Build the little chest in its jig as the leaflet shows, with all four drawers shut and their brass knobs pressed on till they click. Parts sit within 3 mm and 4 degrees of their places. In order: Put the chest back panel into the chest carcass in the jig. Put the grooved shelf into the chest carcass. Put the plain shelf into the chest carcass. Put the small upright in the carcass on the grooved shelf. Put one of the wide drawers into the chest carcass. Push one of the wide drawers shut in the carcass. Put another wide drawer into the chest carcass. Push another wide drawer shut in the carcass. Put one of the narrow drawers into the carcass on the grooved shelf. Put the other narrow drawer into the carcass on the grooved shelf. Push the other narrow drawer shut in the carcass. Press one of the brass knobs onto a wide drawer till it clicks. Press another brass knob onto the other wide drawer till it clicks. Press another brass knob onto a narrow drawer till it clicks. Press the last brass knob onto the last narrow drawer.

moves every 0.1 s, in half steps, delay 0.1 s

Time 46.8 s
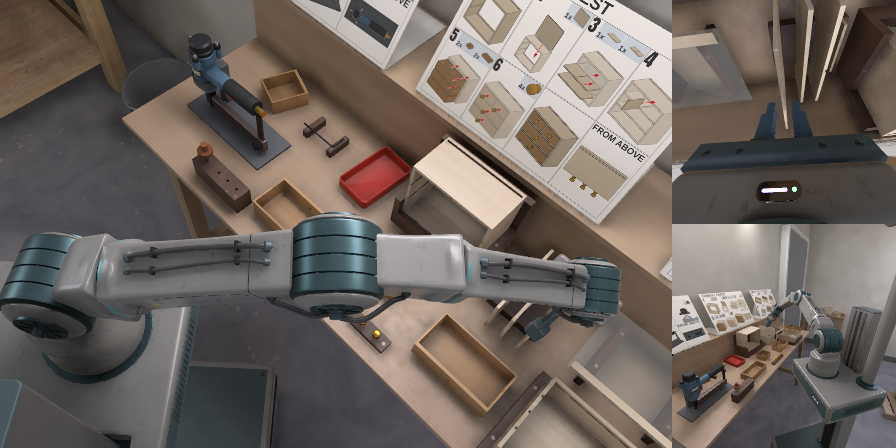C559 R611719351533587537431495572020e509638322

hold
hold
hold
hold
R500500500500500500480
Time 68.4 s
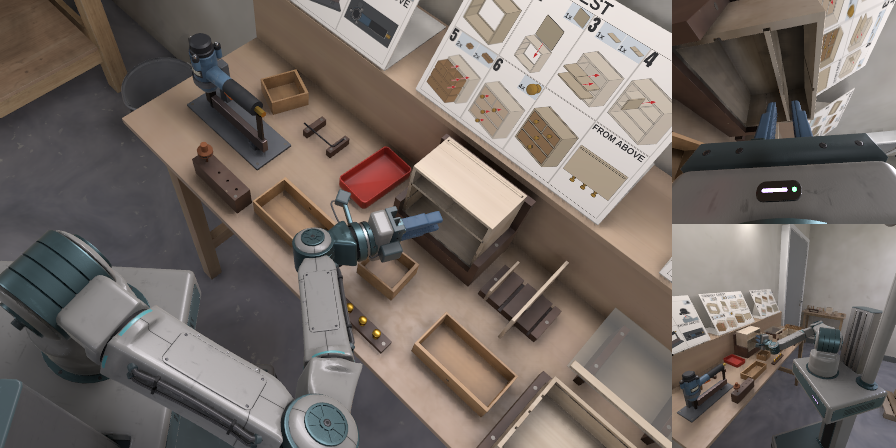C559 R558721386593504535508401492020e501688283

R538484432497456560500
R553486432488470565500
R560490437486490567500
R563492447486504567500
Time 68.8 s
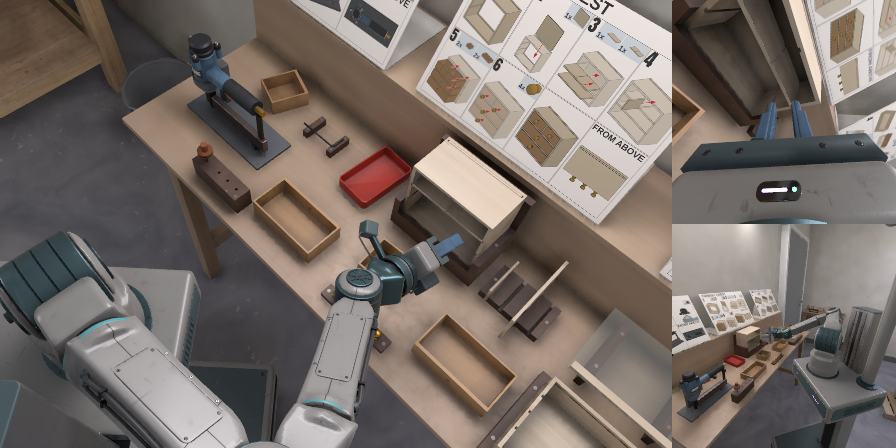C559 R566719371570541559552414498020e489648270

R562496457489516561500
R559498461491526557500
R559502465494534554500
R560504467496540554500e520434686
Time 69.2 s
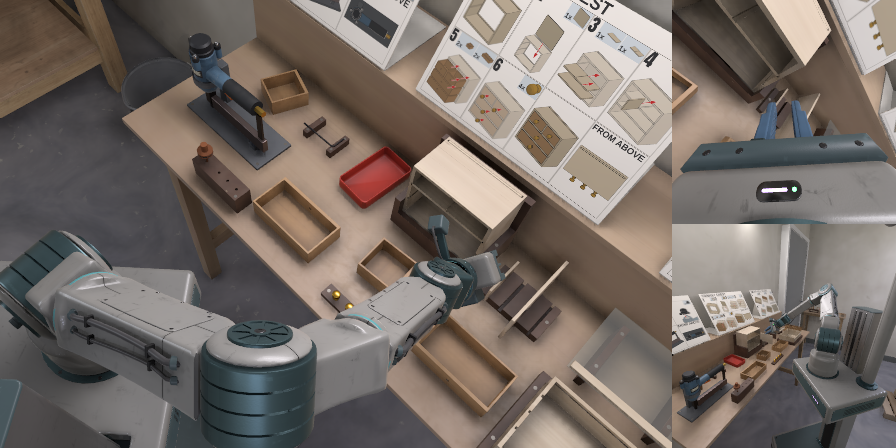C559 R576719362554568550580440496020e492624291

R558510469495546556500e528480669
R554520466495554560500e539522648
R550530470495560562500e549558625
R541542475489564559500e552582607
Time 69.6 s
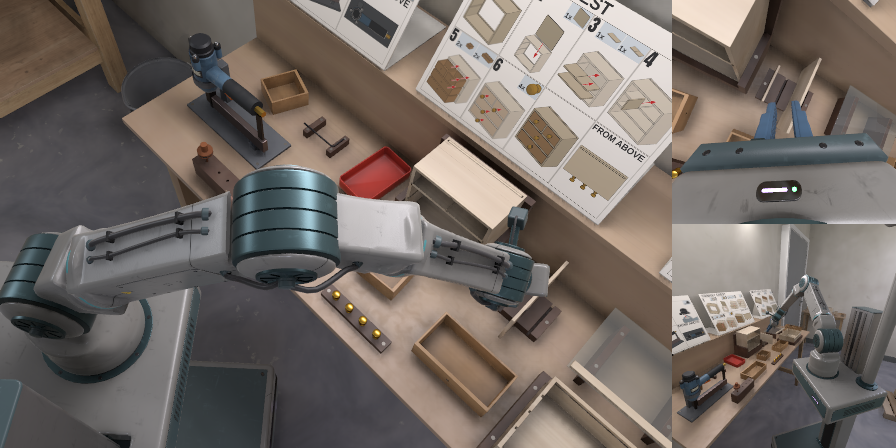C559 R590721355534588532591478464020e500620330

R533546478484566552500
R520540484484552536500
R509532491485534520500
R503520492491518509500
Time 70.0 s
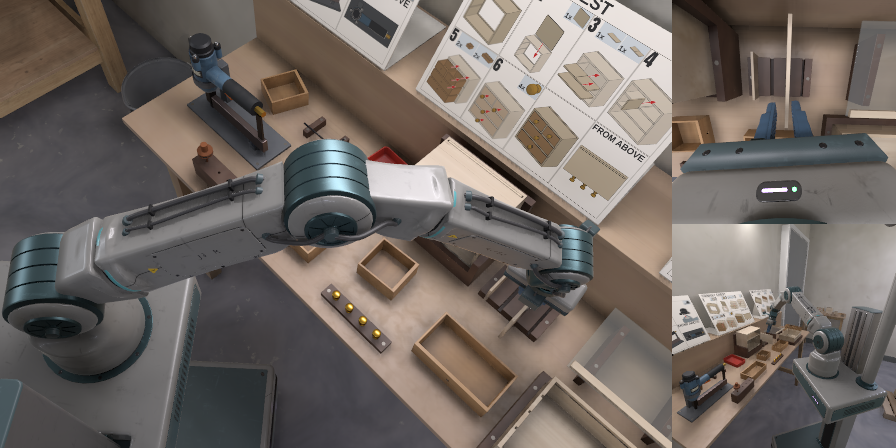C559 R596727351515598516574500433020e507634342

hold
hold
hold
hold
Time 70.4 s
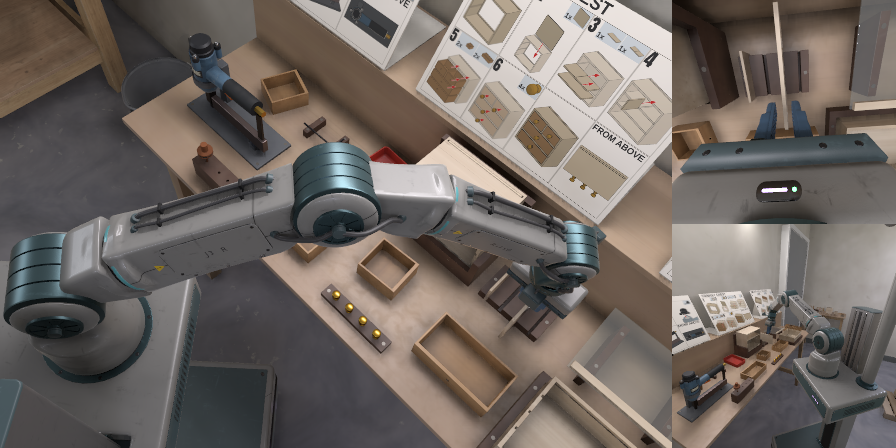C559 R596730350512599511569500428020e508638344

R502514500
R502526500
R500534500
R500530500500502498497
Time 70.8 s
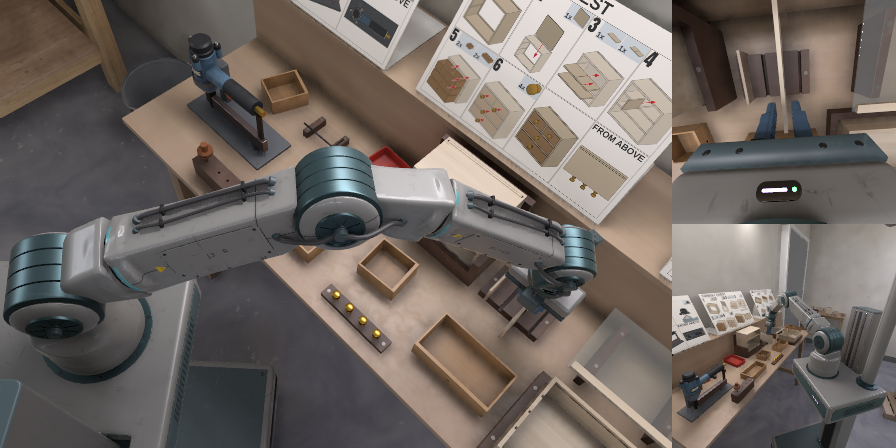C559 R597733350512599511569500428020e509639344

R498528500
R500524500
hold
R500504500
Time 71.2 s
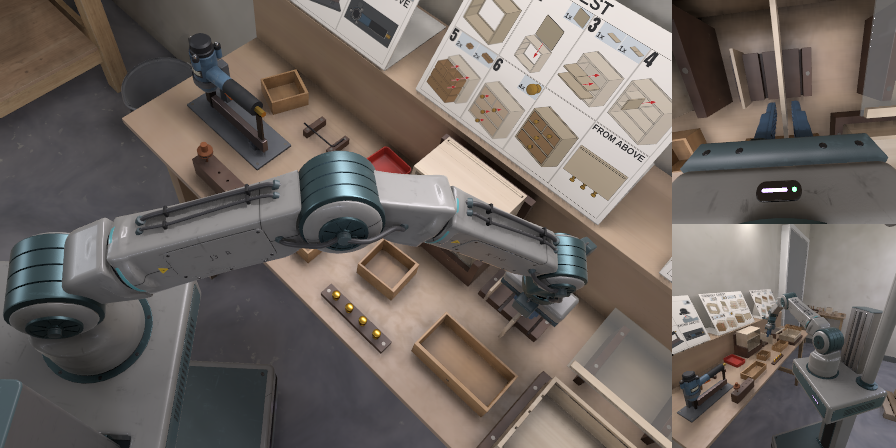C559 R597738350513599511568500427017e510642345

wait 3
R500500500
hold
hold
R500500500500500500483
hold
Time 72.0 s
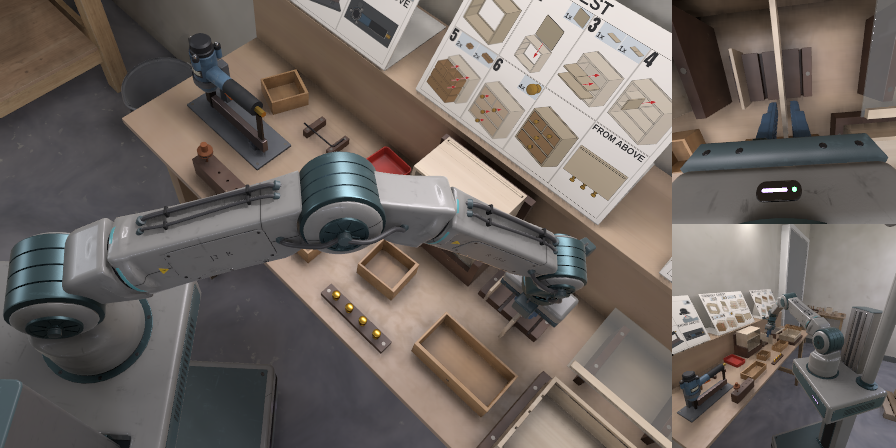C559 R597738350513599511568500427008e510642345

hold
hold
R500494500
R500480500
R500470500
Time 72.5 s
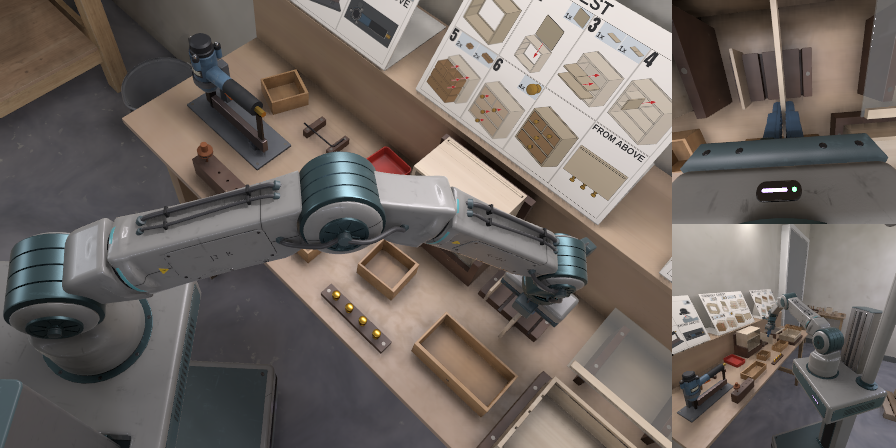C559 R597737351512599511568500427005e510642345

R500468500
R500476500
R500488500
hold
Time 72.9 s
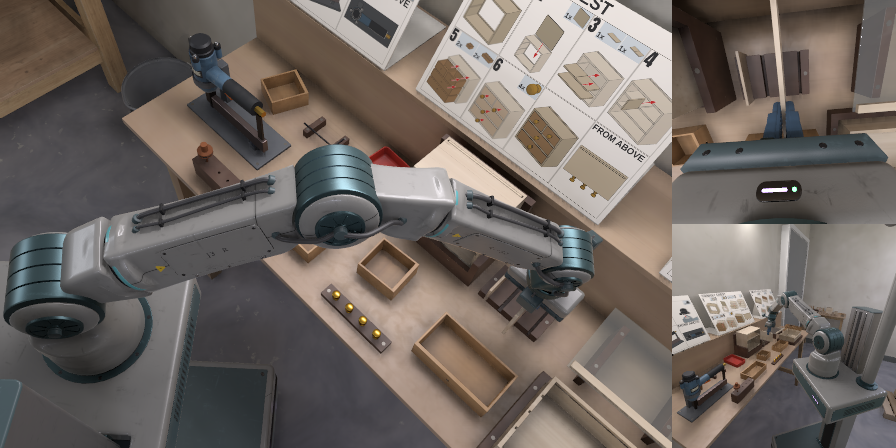C559 R597732350513599511568500427005e509639345

hold
R496486498495492495500
R489472491489486491500
R470452478482474480500
R452444464478462469500
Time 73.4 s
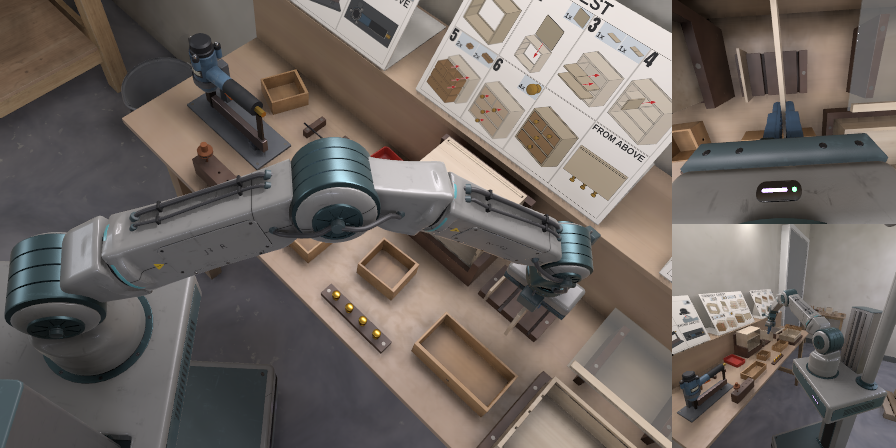C559 R596730350515598509572495431005e507635346

R433440456475452461500
R417450454473446454500
R410468457476444449500
R408484463480444445500
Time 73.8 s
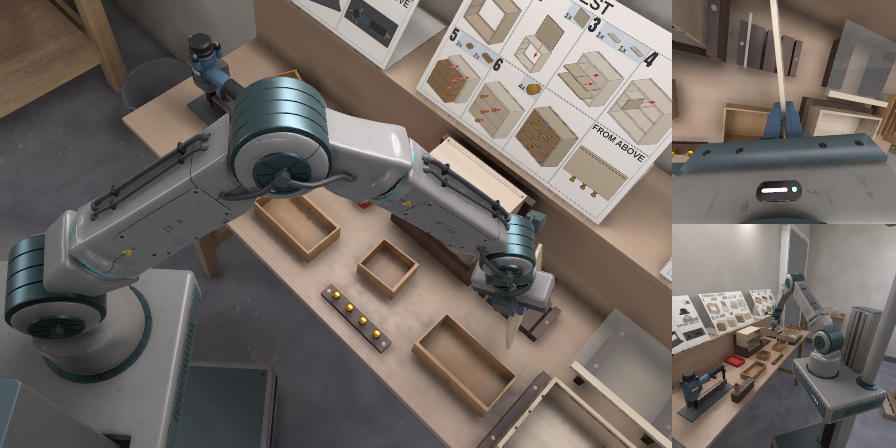C559 R581718341543590501584460464005e487606340

R410500477487442442500e455460368
R416512498493438439500
R422528531501434438500
R430538548510434437500
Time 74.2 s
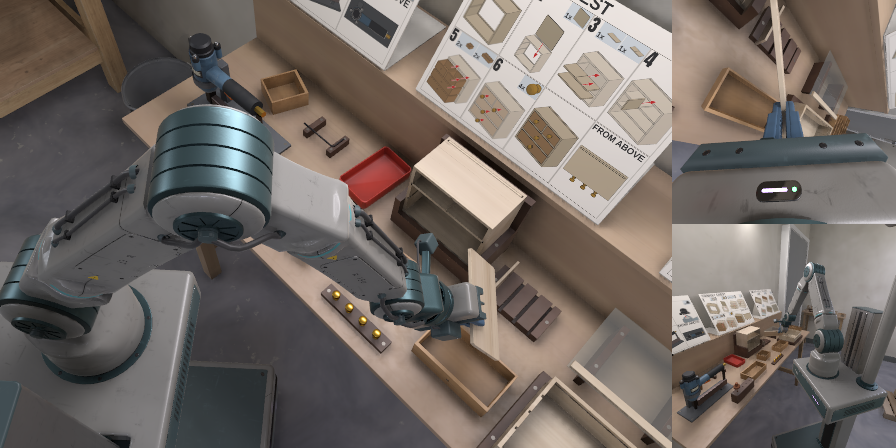C559 R563718338572567518567426502005e483603316

R443548570517434440500
R457556590525436441500
R475556604529440445500
R493554608530446453500
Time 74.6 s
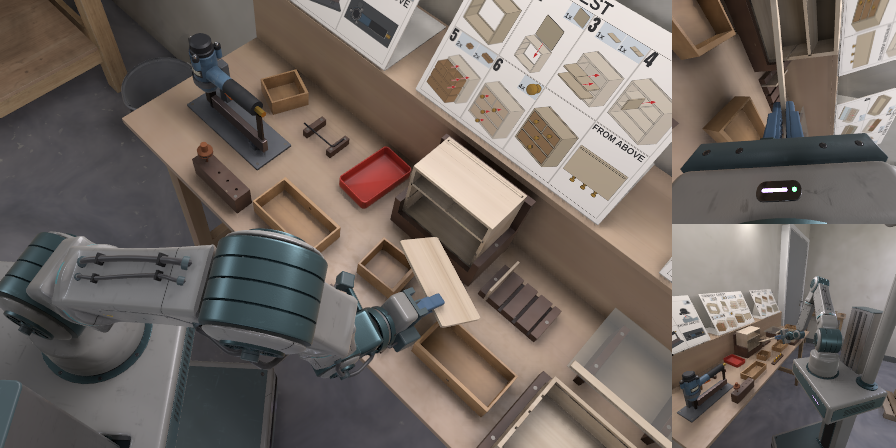C559 R553727354576529558526404513005e499629300

R505542591524456465500
R510528564519470478500
R510516533511482489500
R506508515505492495500
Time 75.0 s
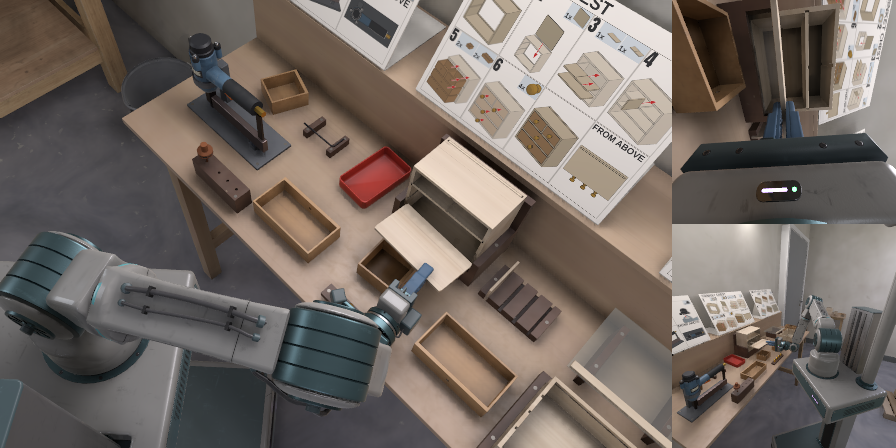C559 R554733370561502579502400501005e507649301

hold
hold
hold
R502502500
R504500502
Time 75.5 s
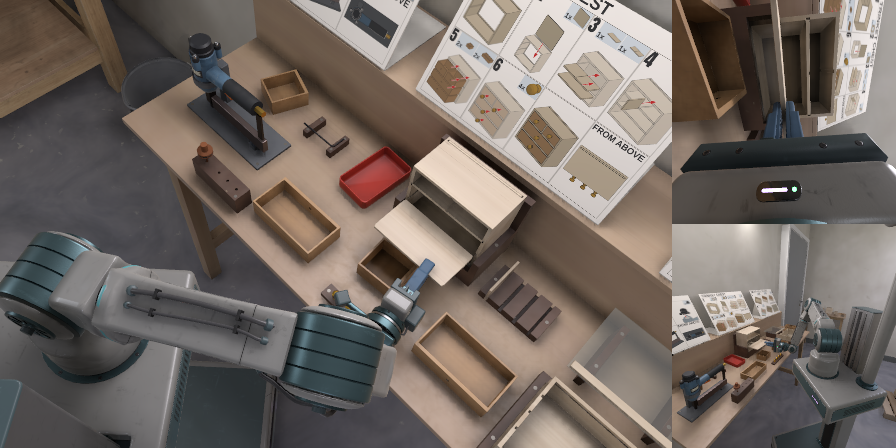C559 R555734371559500580500400500005e508650301

R505500505
R507500505500498502500
R507500507
R507500507
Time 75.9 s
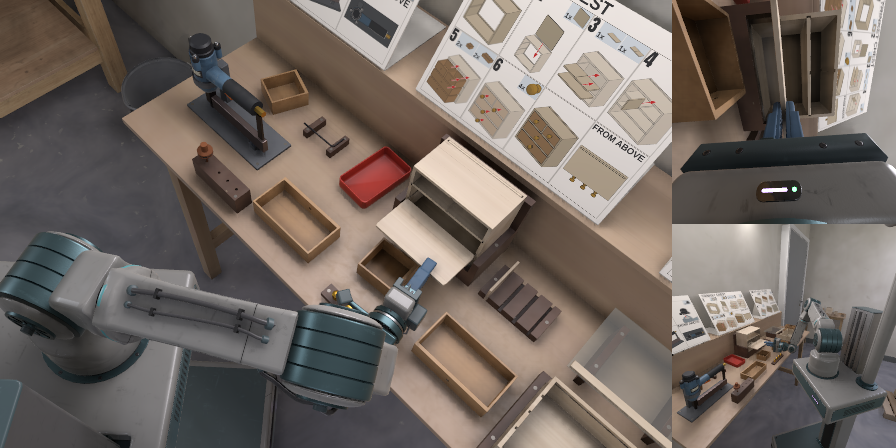C559 R556734372559501581501400500005e508650302

R507500509
R509500509
R509500507
hold
